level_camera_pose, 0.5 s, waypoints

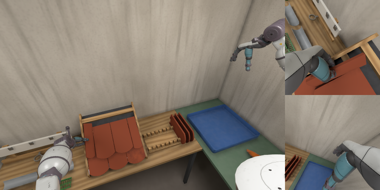R 604 418 835, 0 100 0, -13 0 99, 119, tips 21 -14 152, 30 130 154, 6 130 155. L -508 952 672, 58 60 56, 76 -64 -10, 6, tips 21 -46 152, 31 -71 154, 6 -74 153. Base. Camera 1182, -3 61 79, 100 5 0
R651605459500600500487500599119t500500500i500500500m500500500 L373738418558560556576436490006t500500500i500500500m500500500 B500500500

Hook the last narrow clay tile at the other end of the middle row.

L372742420562558553573434486000t504475490i498519492m501507497
